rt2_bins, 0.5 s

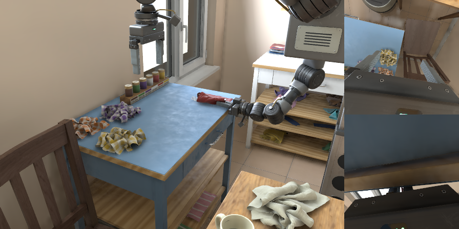R 481 -212 774, 100 -5 0, 5 100 -4, 8. L 468 427 1137, 0 0 -100, 0 100 0, 110. Base. Camera -41 1144 1385, 46 -78 -43, -86 -51 -1

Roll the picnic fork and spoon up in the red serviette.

0 128 126 131 155 127 128 240 128 128 128 128 128 128 0 128 128 128
